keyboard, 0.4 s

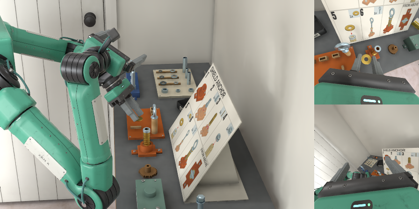R -87 497 1319, 45 7 89, 80 42 -43, 110. L -67 835 1562, 61 76 -24, -37 -1 -93, 30. Camera 951, 0 45 89, 100 0 0

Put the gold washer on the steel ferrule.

L> d2 r2 s35 x6
